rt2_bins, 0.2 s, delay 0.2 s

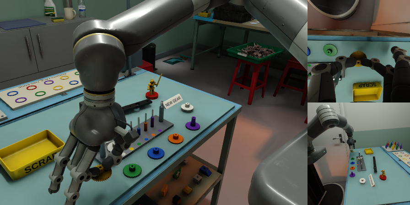R 422 306 85, -1 9 -100, -15 98 9, 9, tips 0 -18 157, 30 96 176, 0 14 160, -30 95 176. Base. Camera 34 471 493, 68 -55 -49, -62 -79 3

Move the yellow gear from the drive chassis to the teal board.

0 128 128 113 128 128 128 255 128 128 128 128 128 128 128 128 128 128 128 128 128 128 128
